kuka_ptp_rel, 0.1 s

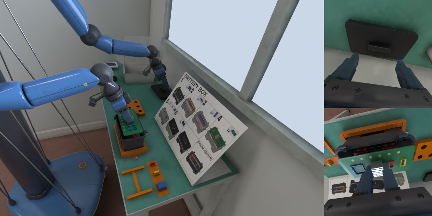R joints -26 -7 106 -3 -77 8, 439 -53 141, 35 12 -93, -31 95 0, 25. L joints 16 21 59 -3 -56 7, 623 377 85, 39 15 -91, -36 93 0, 86. Torso joints 789. Base. Camera 505 -624 621, 10 80 -60, 99 -6 8

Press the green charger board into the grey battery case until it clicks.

R: GRIP(16.7)
L: PTP_REL {A1 0.01, A2 0.04, A3 -0.08, A4 0.01, A5 0.03, A6 -0.01}
